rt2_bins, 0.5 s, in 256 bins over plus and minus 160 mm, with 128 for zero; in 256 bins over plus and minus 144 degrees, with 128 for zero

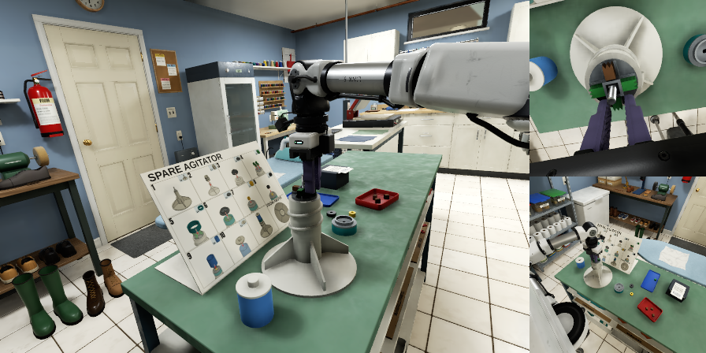R 551 332 209, 1 1 -100, 34 -94 0, 18. Base. Camera 155 719 403, 80 -53 -29, -57 -81 -9

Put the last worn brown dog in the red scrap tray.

0 128 128 146 128 128 128 213 128 128 128
